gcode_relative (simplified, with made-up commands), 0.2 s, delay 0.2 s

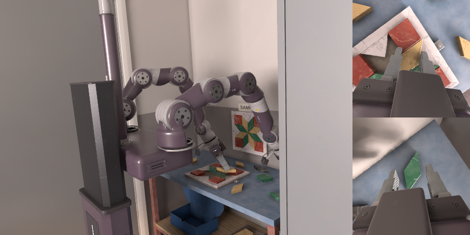R 626 -307 47, 49 -23 -84, -43 -90 0, 56. L 459 -46 57, 34 -33 -88, -71 -71 0, 37. Base. Camera -479 -927 527, 59 79 -16, 79 -61 -8

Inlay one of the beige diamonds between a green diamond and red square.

T1 G91 G1 X2.4 Y-1.1 Z-4.3
T2 G91 G1 X-0.1 Y-0.8 Z-3.1 A-0.2 B-0.1 C-0.3 S26.9
